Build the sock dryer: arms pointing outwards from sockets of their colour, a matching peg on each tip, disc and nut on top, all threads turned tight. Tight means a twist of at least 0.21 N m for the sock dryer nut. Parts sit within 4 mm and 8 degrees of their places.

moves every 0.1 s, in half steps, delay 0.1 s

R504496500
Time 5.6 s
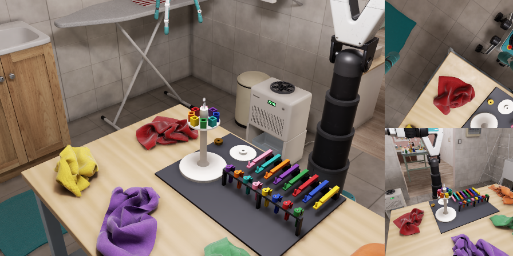C533 R487616605500600500572500431175t500404700i583548700m417548700e535563681

B505500500
B517502500
B529503500
B532503500
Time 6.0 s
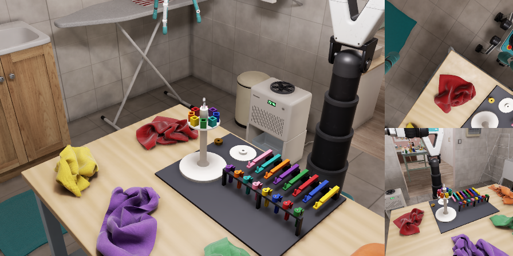C533 R485615602500600499572500431175t500404700i583548700m417548700e533563678

B522502500
hold
R511494511
hold
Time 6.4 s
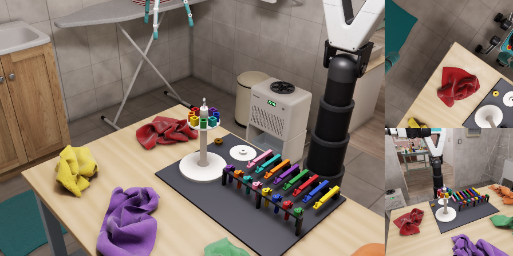C533 R480615595500600500572500431175t500404700i583548700m417548700e527563671

hold
hold
hold
hold
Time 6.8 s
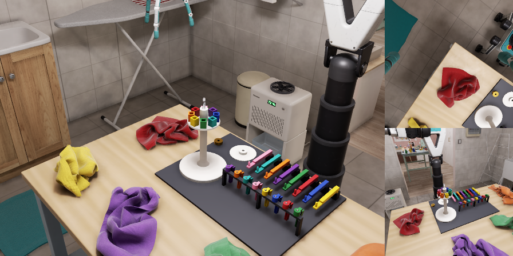C533 R479616595500600500572500431175t500404700i583548700m417548700e527563671

hold
hold
hold
R504498496
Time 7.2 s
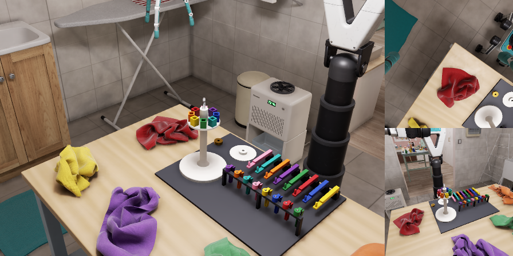C533 R480616595500600500572500431175t500404700i583548700m417548700e527563671

R505498486498500500500
R508500469496500498500
R510504449494500498500
R515506429492498495500
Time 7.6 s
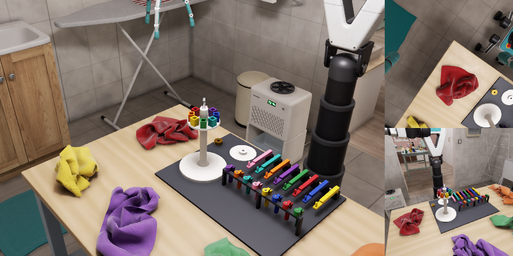C533 R480616592501600499572498431175t500404700i583548700m417548700e526564670

R519506409490498495500
R526504392488498493500
R535502372486498493500
R544498359487498491500
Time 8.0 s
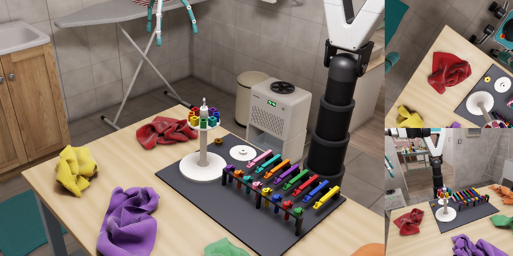C533 R483617576504600493573492432175t500404700i583548700m417548700e520566663

R555494346487496491500
R568488336487496489500
R580484331489496489500
R594478330491496489500
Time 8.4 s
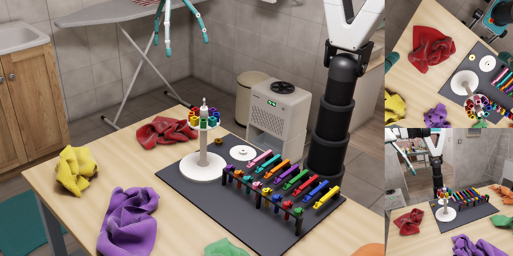C533 R493616549510598486573483434175t500404700i583548700m417548700e510570646

R606474331493496489500e461458379
R620472336495496490500
R629468343497498492500
R641472354500498494500
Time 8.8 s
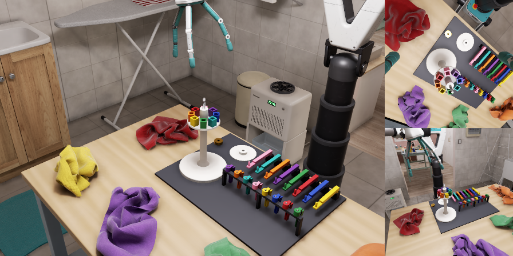C533 R514612517517597483573476436175t500404700i583548700m417548700e501566617

R644474366502498496500
R647476380504500498500e517372379
R648480396506500500500e530342392
R647482410508504503500e544336391
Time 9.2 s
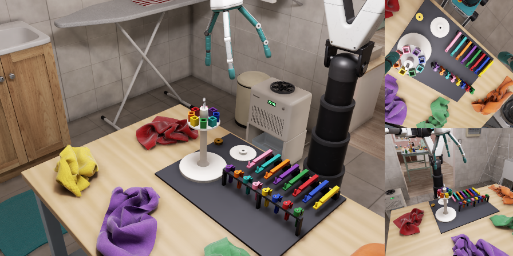C533 R535609497519597486574476437175t500404700i583548700m417548700e501562597

R644486422510506505500e552374387
R633498437512506507500e554416394
R620504450511508509500e559428402
R609508462509508511500e562432412
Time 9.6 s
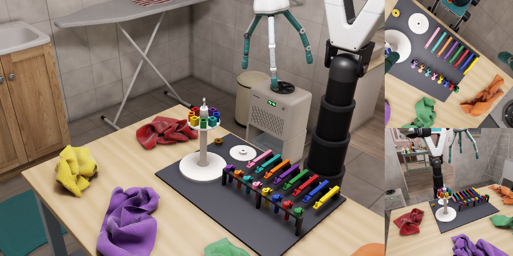C533 R558608484515598492573483433175t500404700i583548700m417548700e510538577

R598512471509508513500e564436422
R586514478507508513500e563444430
R576516481507508513500e563452438
R563516486505508510500e558458450
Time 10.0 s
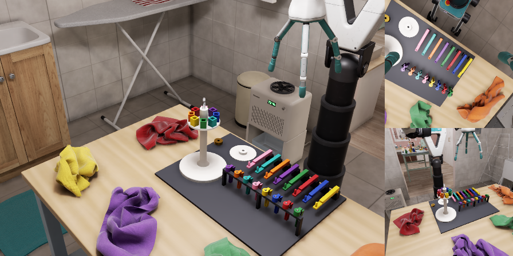C533 R575610479507600497570493429175t500404700i583548700m417548700e524524559

R551514490505508510500e551466460
R540512495503506508500e542472469
R530510496502506506500e532480476
R522508498502504506500e521488483
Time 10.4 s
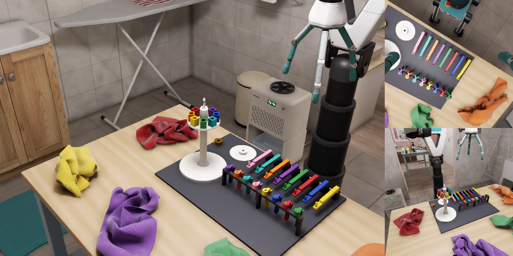C533 R582613478502600499567498426175t500404700i583548700m417548700e531519554

Re513494491
hold
hold
hold
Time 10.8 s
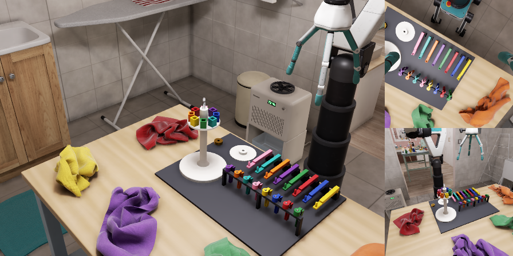C533 R583614478500600500566500425175t500404700i583548700m417548700e534517551

hold
hold
R506498500
R508496501
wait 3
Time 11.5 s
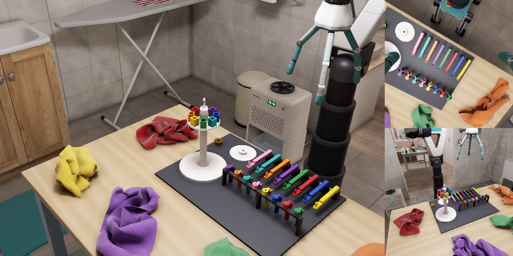C533 R584613478500600500566500425175t500404700i583548700m417548700e535517551

R504516500t500502500i499499500m501499500
R504534500t500507500i494497500m506497500
R504550502t500512500i490494500m510494500
R502552502t500512500i490495500m510495500
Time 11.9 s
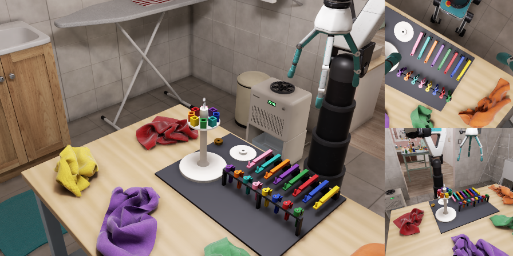C533 R584618478500600500566500425165t500411700i577544700m423544700e534519550

R502554502t500511500i491495500m509495500e493522489
R504554502t500511500i491495500m510495500e495520488
R504554502t500511500i491494500m509494500e497522486
R504552502t500511500i491494500m509494500e495524488
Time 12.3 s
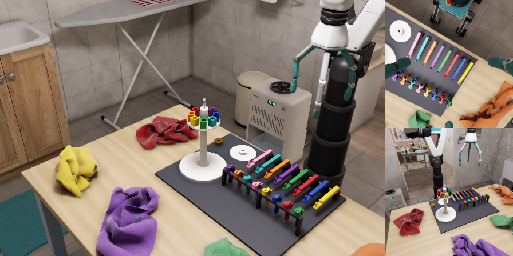C533 R584626478500600500566500425140t500425700i566538700m434538700e533522548

R502554502t500511500i491494500m509494500e495526488
R502552502t500511500i490495500m510495500e495526488
R502554502t500511500i490495500m510495500e495526488
R504552502t500511500i490495500m510495500e495530486
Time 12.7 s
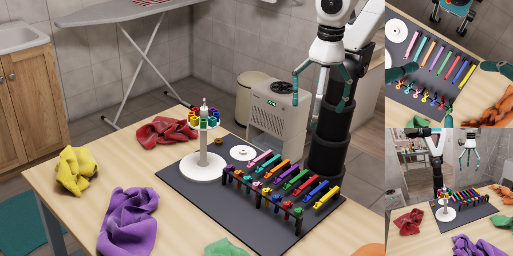C533 R584636479500600500566500425112t500439700i554531700m446531700e533526546

R504554502t500511500i490494500m510494500e497528486
R504552502t500512500i490494500m510494500e497528486
R504554502t500512500i490494500m510494500e497528486
R504552502t500512500i490494500m510494500e497530486
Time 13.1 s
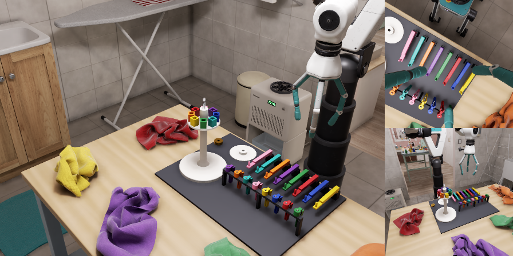C533 R584645479500600500566500425082t500454700i542524700m458524700e533530543

R504554502t500512500i490494500m510494500e497532486
R502554502t500512500i489494500m511494500e499532486
R502554500t500506500i490494500m510494500e499532486
R502554502t500504500i495497500m505497500e499530488
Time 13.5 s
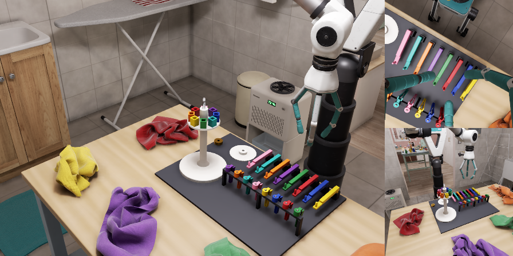C533 R584656479500600500566500425049t500471700i528516700m473516700e533537540

R504552502t500503499i498499499m502498499
R504552502t500501500i499499500m501499500
R502552502
R502552500m501500500
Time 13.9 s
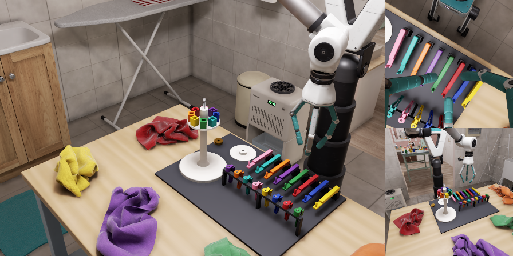C533 R584665480500600500566500425044t500472700i525514700m475514700e533542537

R502552502
R502548502500500500500
R504544502e503526490
R504540502
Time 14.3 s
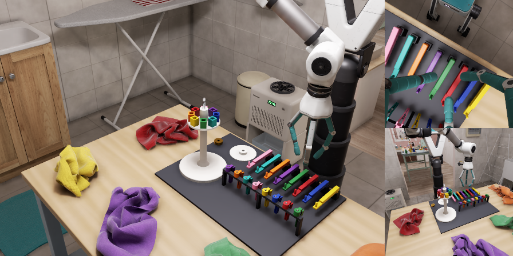C533 R583673480500600500566500425044t500472700i525514700m476514699e533547536

R502536502
R502530500
R502526500
R504524500
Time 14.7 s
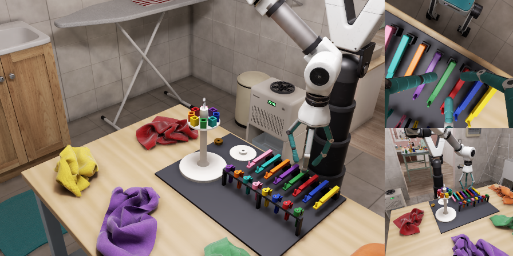C533 R583680480500600500566500425044t500472700i525514700m476514699e534552534

R504520500
R504518500
R502516500
R502514502
